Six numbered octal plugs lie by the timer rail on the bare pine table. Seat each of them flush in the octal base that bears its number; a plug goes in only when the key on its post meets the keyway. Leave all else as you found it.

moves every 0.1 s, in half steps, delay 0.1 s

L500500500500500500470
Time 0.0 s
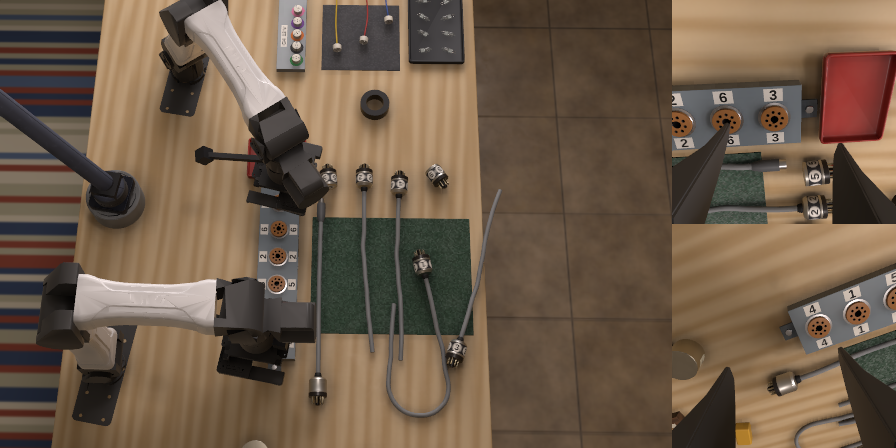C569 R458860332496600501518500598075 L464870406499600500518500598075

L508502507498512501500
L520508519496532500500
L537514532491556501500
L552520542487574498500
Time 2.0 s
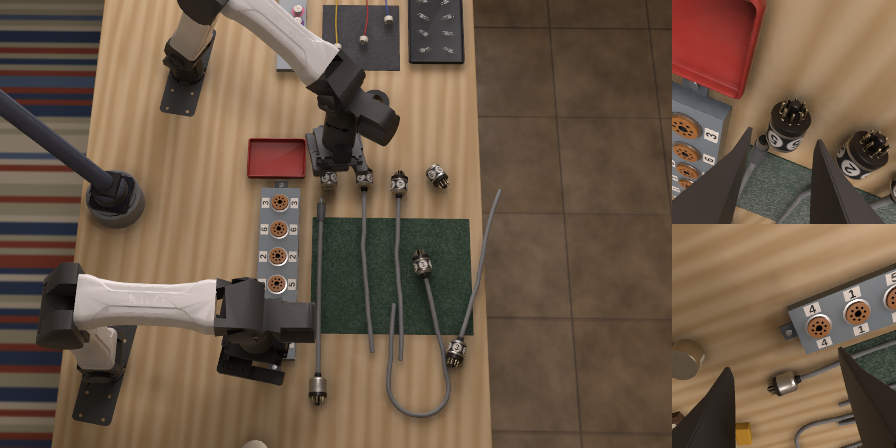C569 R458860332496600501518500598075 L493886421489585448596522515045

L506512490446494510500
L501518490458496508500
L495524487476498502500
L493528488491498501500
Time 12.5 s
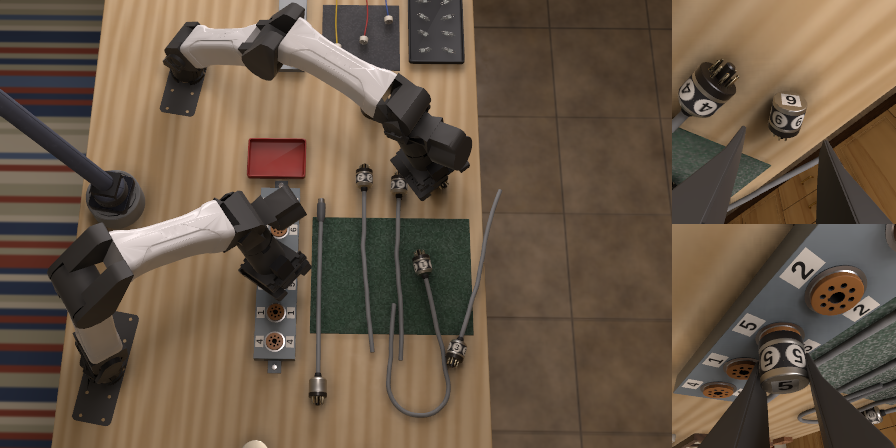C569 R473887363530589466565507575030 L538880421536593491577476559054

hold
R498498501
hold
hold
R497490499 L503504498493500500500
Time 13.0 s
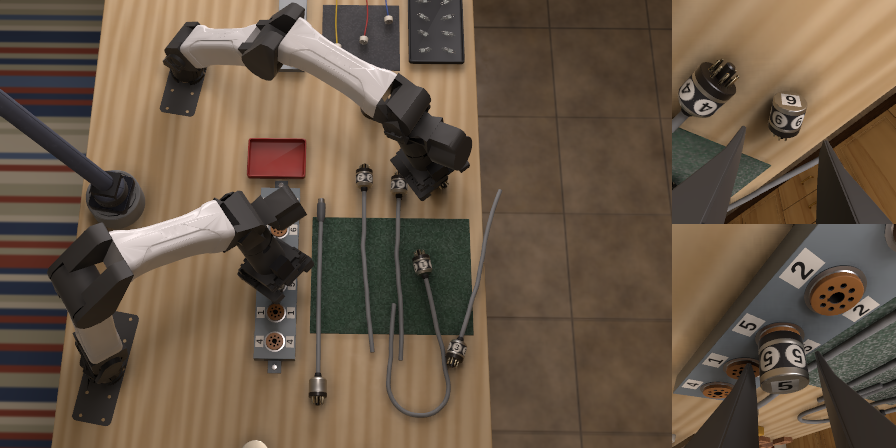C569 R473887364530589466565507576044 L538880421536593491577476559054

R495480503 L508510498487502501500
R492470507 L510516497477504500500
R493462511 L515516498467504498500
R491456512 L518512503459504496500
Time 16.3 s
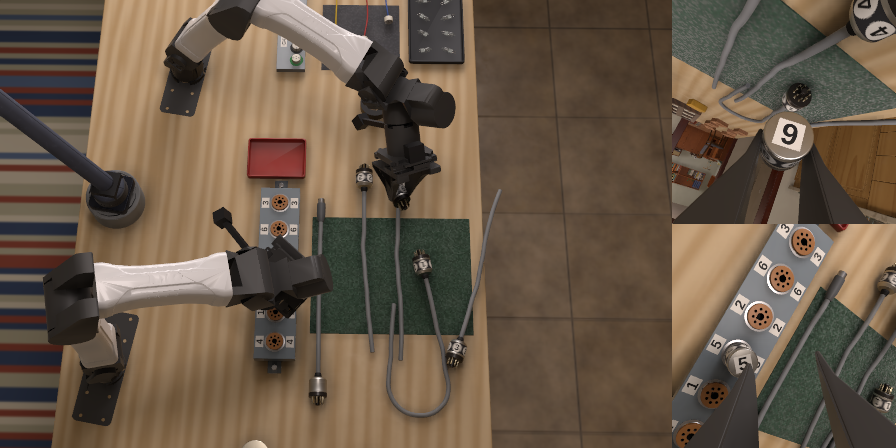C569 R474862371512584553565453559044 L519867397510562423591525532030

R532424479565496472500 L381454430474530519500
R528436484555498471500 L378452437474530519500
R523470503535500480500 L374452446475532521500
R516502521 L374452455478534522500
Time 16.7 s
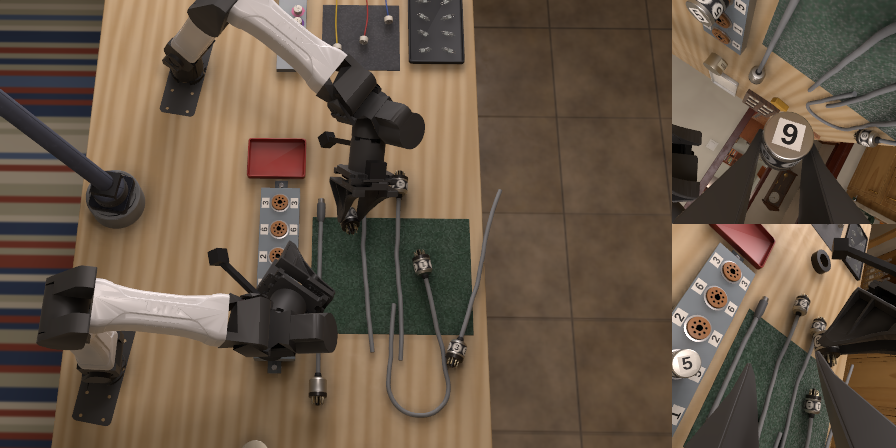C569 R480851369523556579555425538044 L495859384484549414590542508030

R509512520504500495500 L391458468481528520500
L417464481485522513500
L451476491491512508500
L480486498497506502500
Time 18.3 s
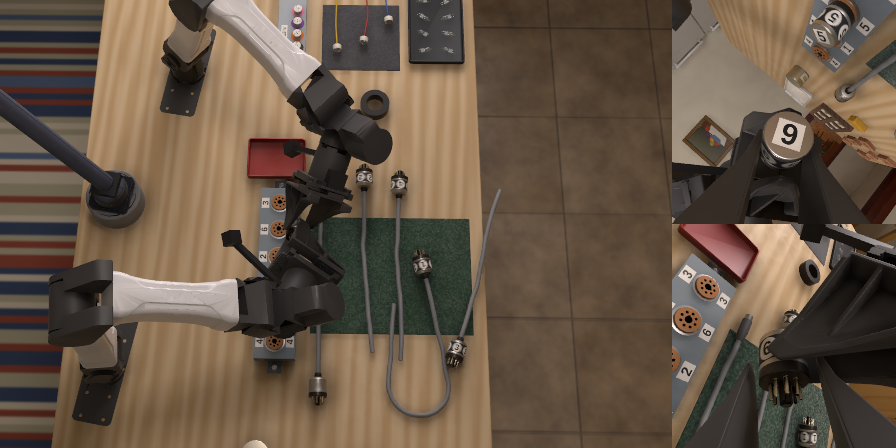C569 R483859381523555580555425536044 L478853380466538414585552490030

R500506500498502501460
R499506503499500503467
hold
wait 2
L497492499497502499515
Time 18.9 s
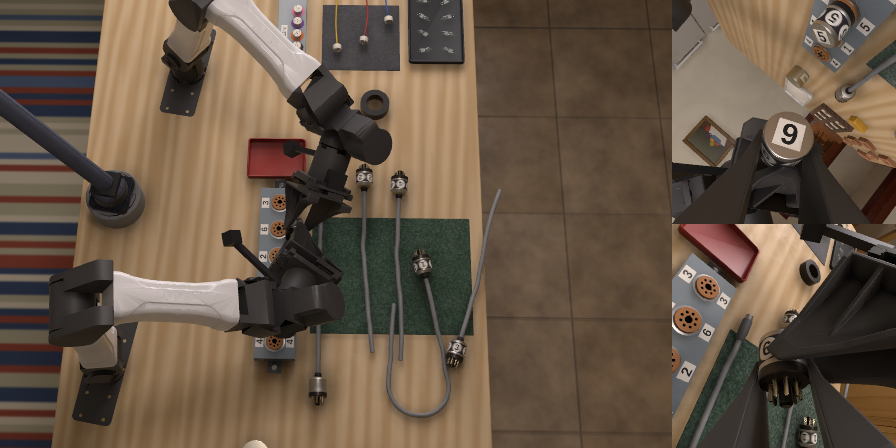C569 R484859381523555580555425536030 L478853380466538414585552490030

hold
hold
L496492498
R500502500 L501496513499500498500
R500498500500500500500 L504502544
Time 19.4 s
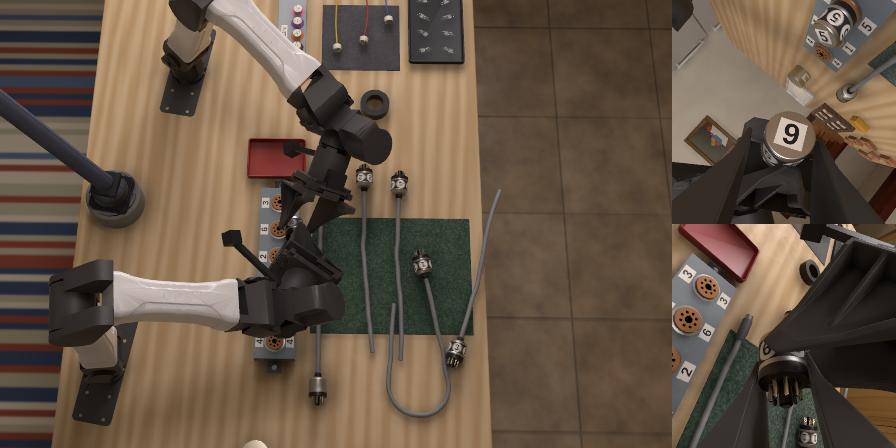C569 R484859380524555580555425536030 L479853381466538414585552490045

R499496503 L504502567504496507500
L511494579510488522500
R513500502499502491500 L517478566517478541500
R533504504499506478500 L520462542522466561500
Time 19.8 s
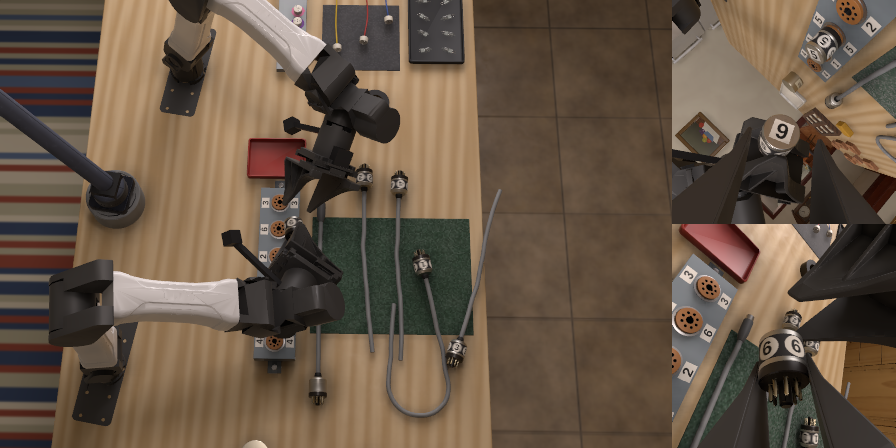C569 R484859381524555580554424536030 L481853394467540414577564500045

R553506508497510463500 L524448518527458575500
R567504512496512449500 L529446511529456582500
R574492513498514441500 L535448508528456585500
R573476514502518436500 L539450507528454585500
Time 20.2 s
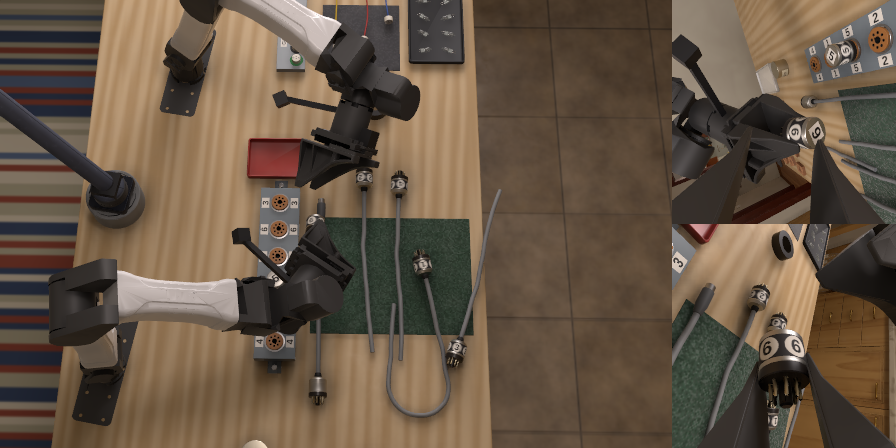C569 R496860382547546576531411534030 L486842397471540413530590531045

R564462511506520439500 L543450507528454585500
R553450511509520439500 L546448508527454586500
R541436506513518439500 L551450508527454586500
R527426503518518439500 L553454508524454585500
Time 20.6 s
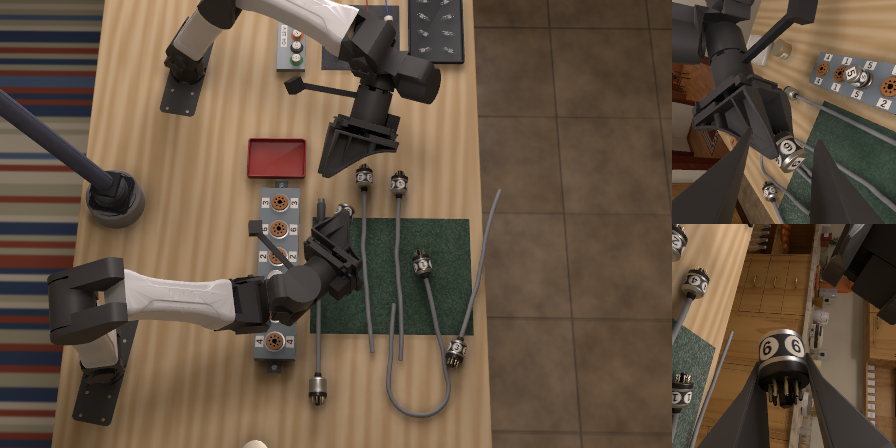C569 R508851384570517569496404527030 L495832398475541412466581548045

R513430499517516446500 L556462505522456582500
R502444499515514459500 L550476499521460576500
R497464499512508472500 L535490484514470556500
L513506471509482532500
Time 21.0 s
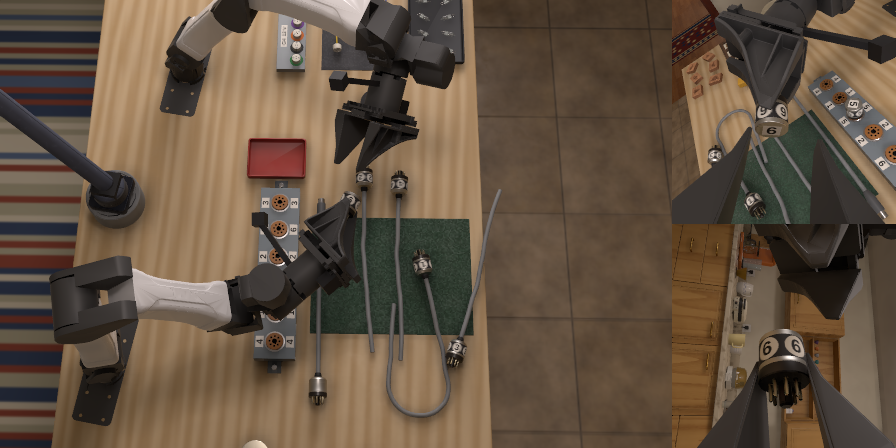C569 R509839384577488563469407519030 L503827397478542412421546542045

R498496501 L503514473
L495508484502498503500
hold
hold
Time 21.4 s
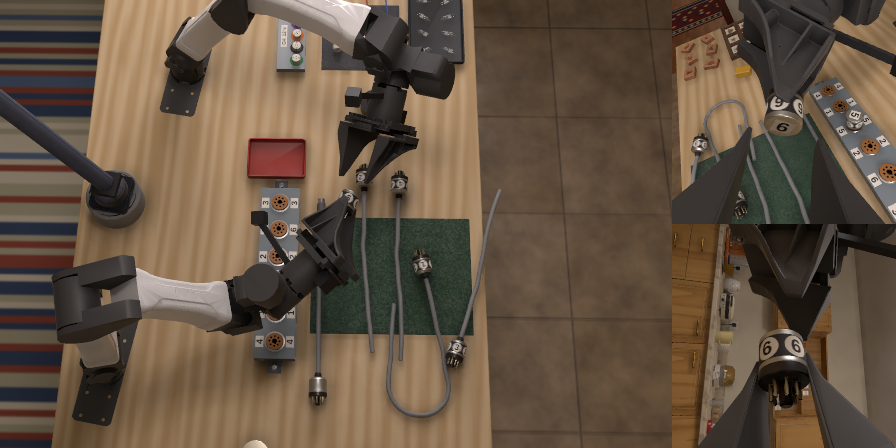C569 R509839384577486563468407519030 L504829394478542412417540539045

L494500490
L490506478498500497500
L485514467496500498500
L484518461496500498500
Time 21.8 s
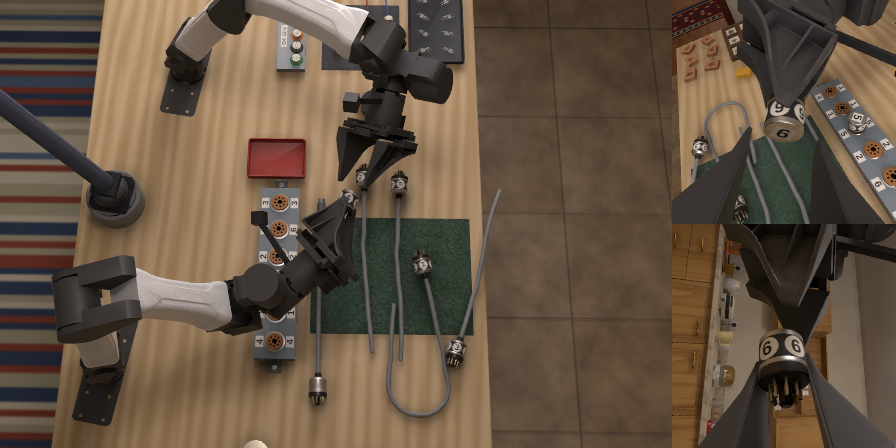C569 R509839384577486563468407519030 L503831390479541411418541539045

L485518462
L487512470501500497460
L493504483501500497460
L493500492500500500469
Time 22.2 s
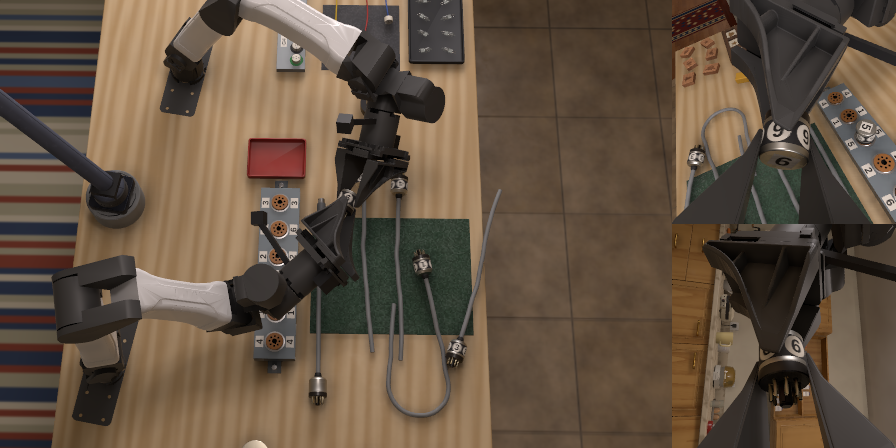C569 R509839384577486563468407519030 L501834385479541411418542538030

hold
hold
hold
R500498500502502499515
hold
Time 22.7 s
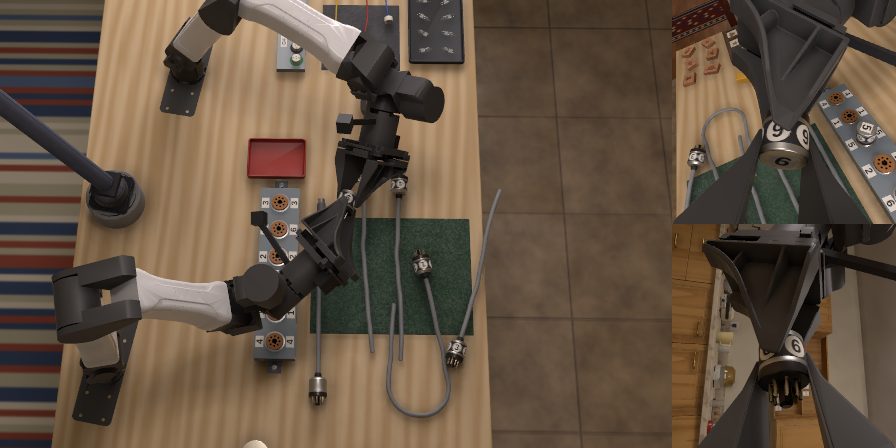C569 R509839384577486563468407519035 L501834385479541411418542538030

hold
R500500500500500500500
R492500486 L494498494
R476504463 L495494496499502498500
R475508441496502500500
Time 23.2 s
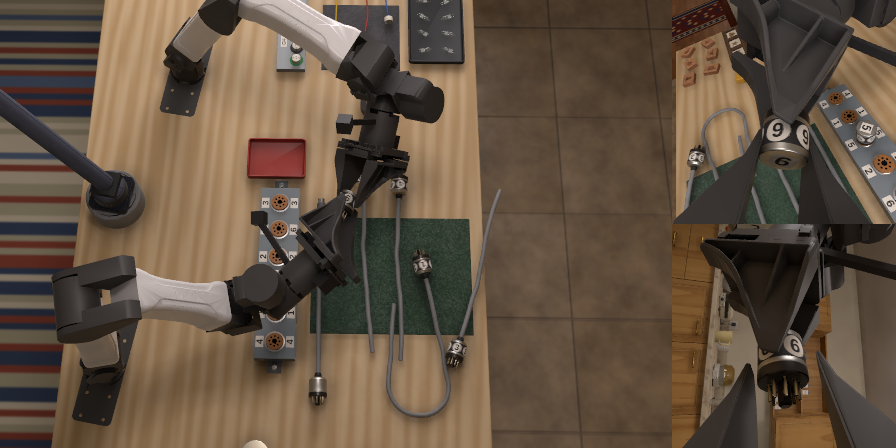C569 R508839382577486562468407519045 L501834385479541411418542538030

R490514432487506498500
R525526444472512495500 L486508487507500496500
R565546465456516496500 L473534474522500494500
R594560475440518496500 L455566466542500489500
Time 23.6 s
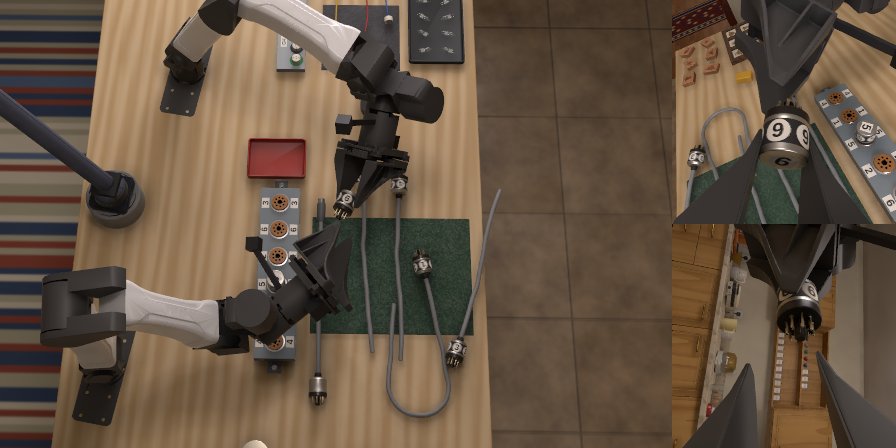C569 R509844371581493559469411533045 L500835383480544412418542540030

R607572473431518496500 L441590465559502482500
R600580470424514500500 L432602475568504474500
R590584469418508501500 L429600490572506468500
R578582464412502504500 L432592510573508462500
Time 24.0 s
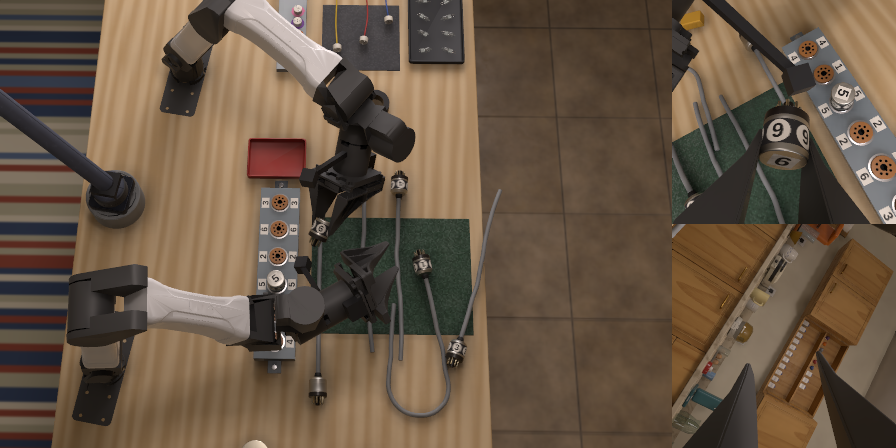C569 R529857365586518547473438573045 L488854377487578438424532556030

R567582456407496507500 L435580528573514458500
R554576453408488512500 L440562544572518453500
R539570452410480515500 L449542552568520449500
R528562452412474516500 L462528554562524448500
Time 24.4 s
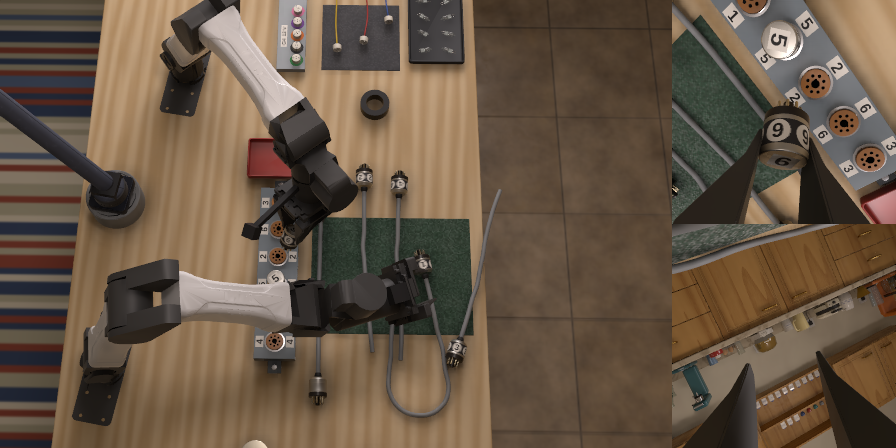C569 R542872356583547531470490595045 L476870383510598484438519576030

R519552452414468520500 L474518552556526449500
R510542453418464522500 L484522540541520460500
R505532458422462524500 L491540521523512475500
R499524462431462524500 L496542509509506488500
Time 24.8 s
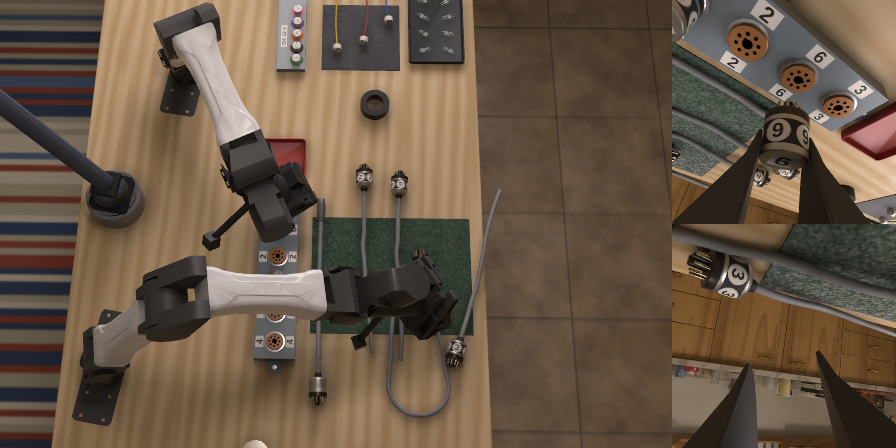C569 R545881347569571513448537577045 L471876392539591513454507588030

R498518469442462524500 L498522501
R496514472449464523500
R497510479456468521500
R495508484464474518500
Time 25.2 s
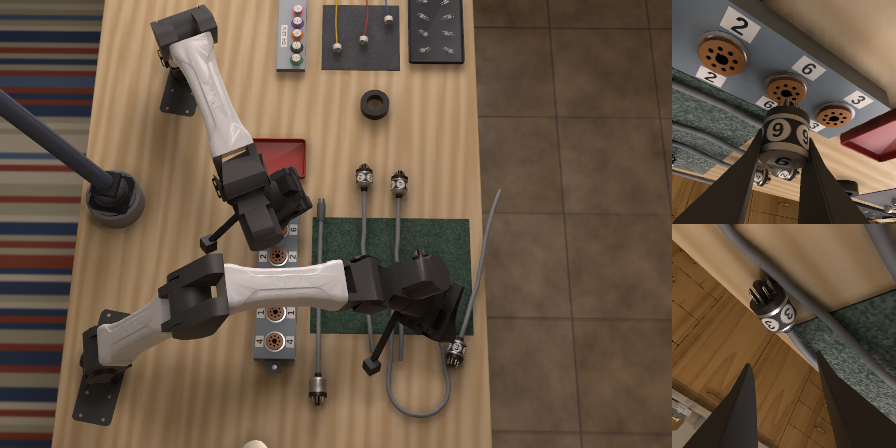C569 R544884340555583498426551543045 L471880392542589515455507589030

R497508490474480515500
R498506492483486510500
hold
hold
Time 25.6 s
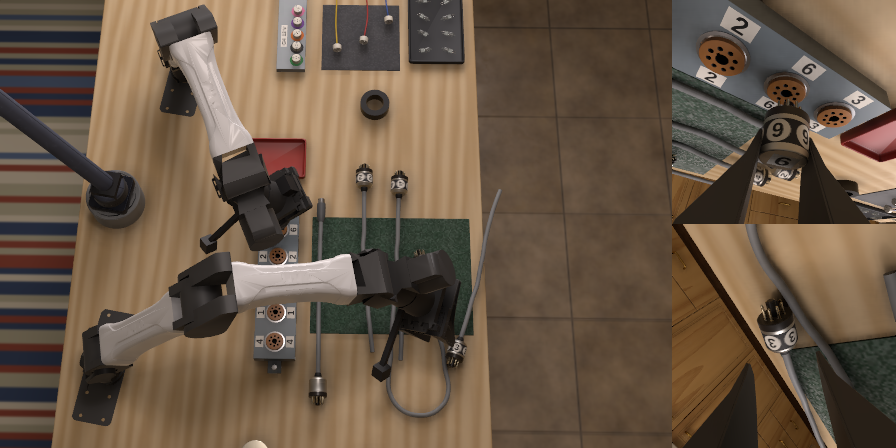C569 R543885338548587491417549526045 L471880392542589515455507589030

hold
L500502496497502499500
L501502495494504501500
R501506502 L497500495
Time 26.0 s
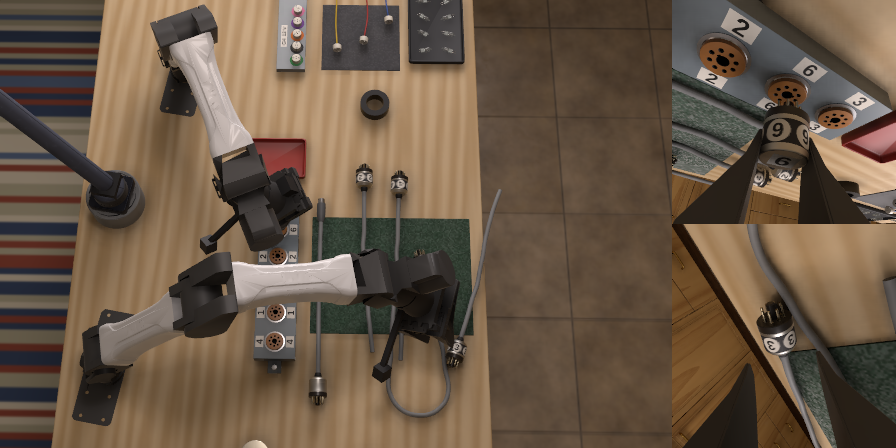C569 R543885338548587491417549526045 L471881392542590513456507589030

hold
L501496497
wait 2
L503496498499498498500
L506498499
L508498498
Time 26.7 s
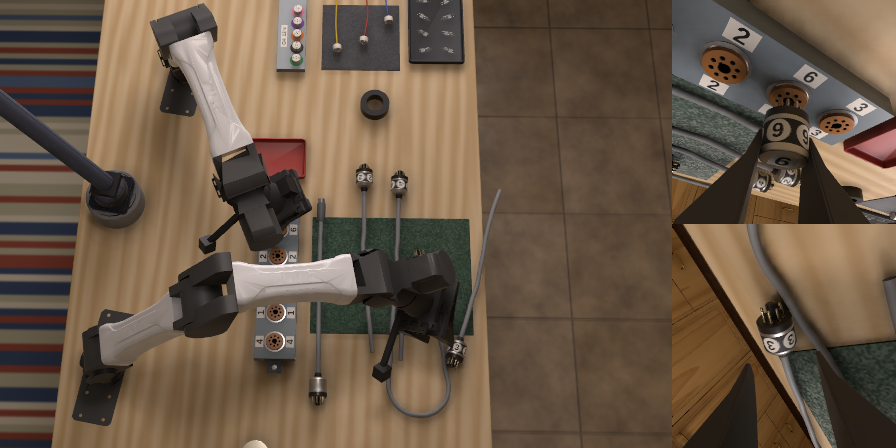C569 R543885338548587491417549526045 L471881392542590513456508589030

hold
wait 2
L503506498
L503514501502500499500
L501524506503500501500
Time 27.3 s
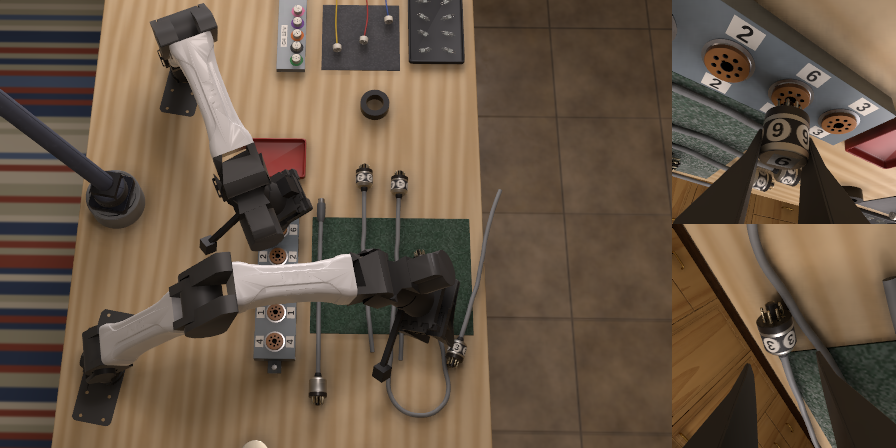C569 R543885338548587491417549526045 L471882391542590512456508589030

L499526510504500502500
L497520506504500502500
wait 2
L486560515511500512500
L473606525519498521500
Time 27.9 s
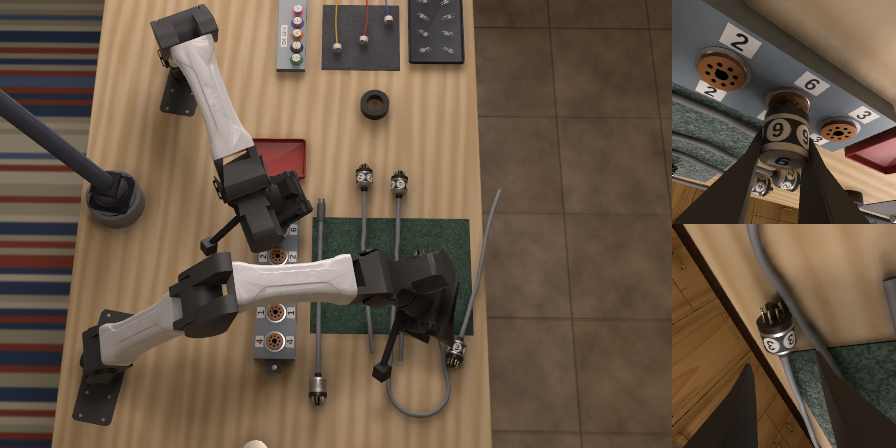C569 R543885338548587491417549526045 L471884392542590513456508589030

L460646539528496528500
L449676552534496536500
L447680556
L450670554533496534500
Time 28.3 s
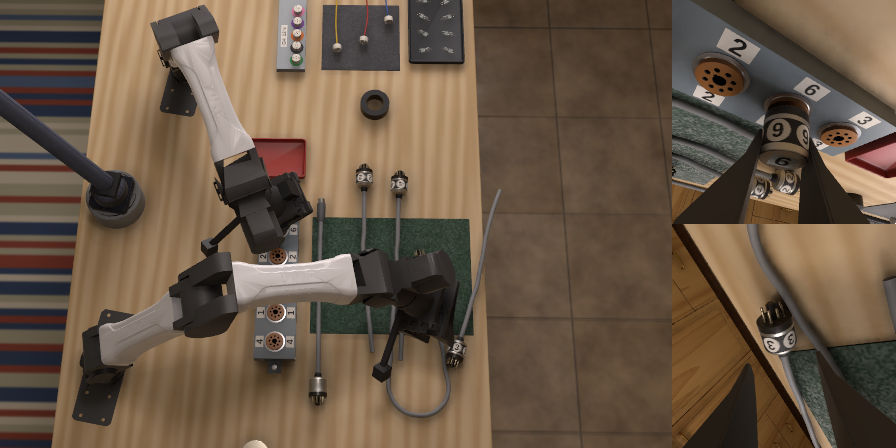C569 R543885338548587491417549526045 L470888392540590514456506589030

hold
R500500500500500500500 L499502498500500500500
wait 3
L495522503
L497514502502500503500
L499494498500500500500
L502478496495500496500
L508474498
hold
hold
L501488497496500498500
L500496500500500500514
L502498503
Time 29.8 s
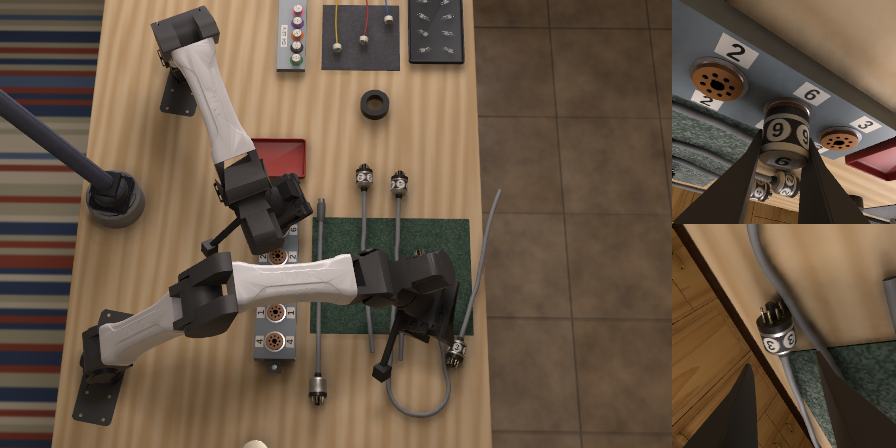C569 R543885338548587491417549526045 L471886392542590513456508589035

hold
hold
R502502503502498499483 L501496502
R511510512510494497500 L497486499
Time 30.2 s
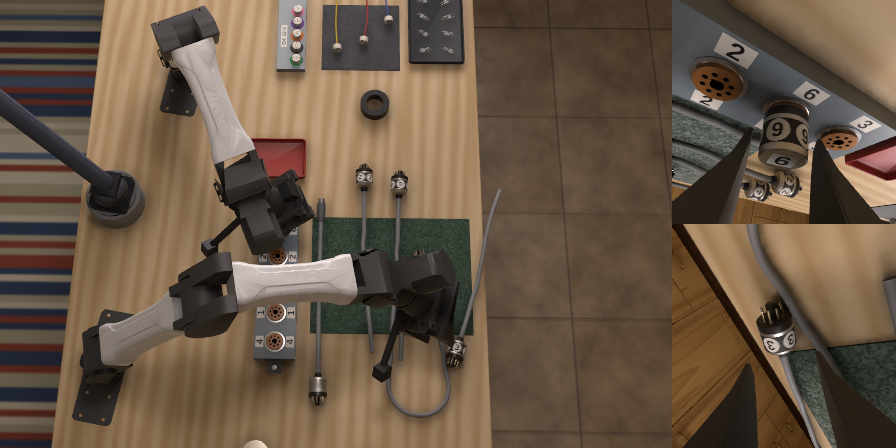C569 R544885338549587492417549526030 L471886392542590513456507589044

R522522526519488493500 L494474497
R538532538532482488500 L489460493
R545540541538478485500 L483452491
R544544532532480488500 L481446490
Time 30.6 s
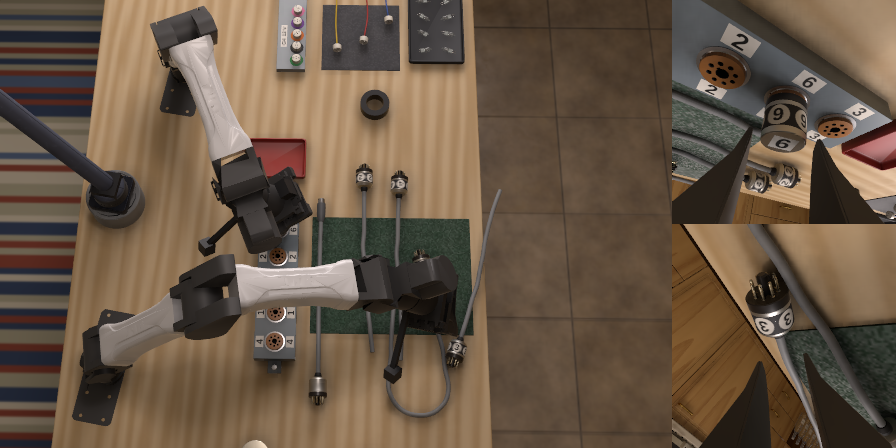C569 R550889345555582514418551526028 L469880391542590514456507589044

R535546521519486493500 L482446492
R526542513510492497500 L484452493
R517532506 L486464496500500500500
R513518502 L492478498
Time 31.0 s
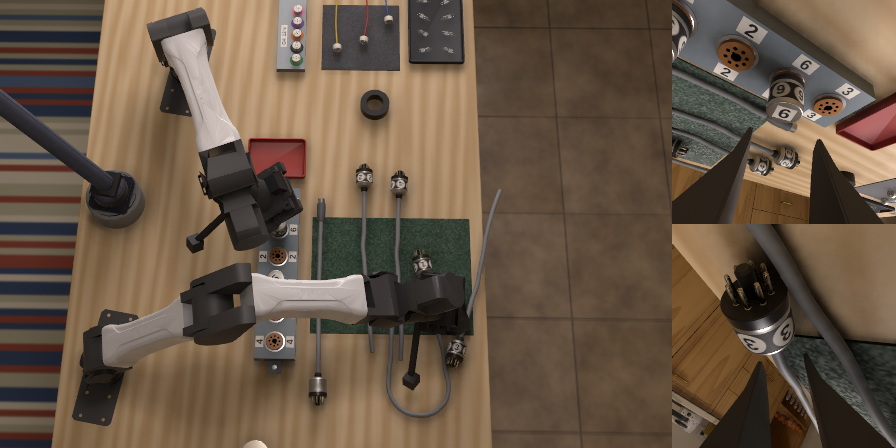C569 R555896348556579524418551526028 L466872390541590514456507589044

L496488498
hold
hold
R504518495502498503500
